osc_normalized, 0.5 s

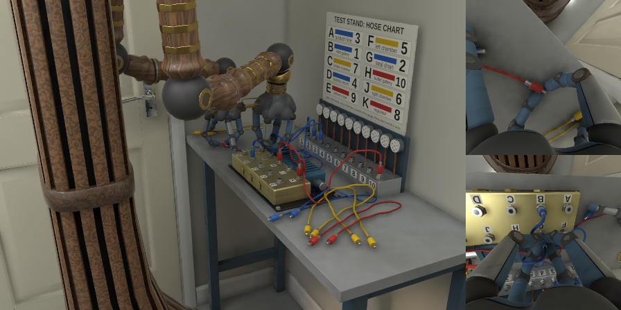R 448 55 941, -1 16 -99, 71 70 11, 8, tips 0 -13 178, 13 1 179, 0 14 179, -14 0 179. L 402 359 841, -7 0 -100, -100 7 7, 17, tips 0 18 163, 146 0 158, -1 -18 162, -146 0 158. Camera -202 -1204 1485, 35 86 -38, 92 -39 -3

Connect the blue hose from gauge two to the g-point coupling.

[0.000, 0.000, -0.016, 0.000, 0.000, 0.000, 1.00, 0.000, 0.000, 0.000, 0.000, 0.000, 0.000, 0.000, 0.000, 0.000, 0.000, 0.000, 0.000, 0.000, 0.000, 0.000, 0.000, 0.000, 0.000, 0.89, 0.000, -0.032, -0.001, 0.000, 0.000, 0.000, 0.001, 0.031, 0.003, 0.000, 0.000, 0.000]
